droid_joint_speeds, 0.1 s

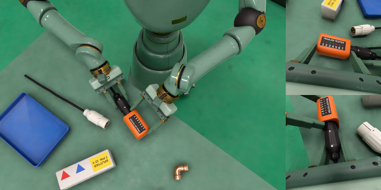R joints -31 49 2 135 37 -52 -146, 355 -304 29, 68 20 -70, 28 -96 0, 39. L joints 58 -9 -78 69 -145 51 -13, 452 -250 53, 22 -70 -68, -95 -30 0, 89. Torso joints 359. Camera 634 -291 792, -34 9 -94, 32 95 -2

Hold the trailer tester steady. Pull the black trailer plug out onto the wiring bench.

[0.00, 0.00, 0.00, 0.00, 0.00, 0.00, 0.00, 0.74, 0.00, 0.00, 0.00, 0.00, 0.00, 0.00, 0.00, 0.28, 0.000]
